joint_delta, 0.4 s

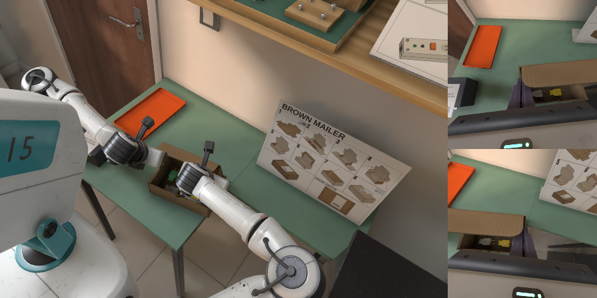R joints 123 32 -112 120 -103 64 82, 499 -74 151, 56 12 -82, 19 -98 -2, 2. L joints 105 30 -91 125 -108 99 110, 452 115 150, 55 14 -83, 28 -96 2, 2. Torso joints 271. Base. Camera 68 -341 955, 53 31 -79, 60 -80 9

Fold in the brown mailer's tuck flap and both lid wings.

R414508402704039607829498 L541341286631306577811511 B500500500
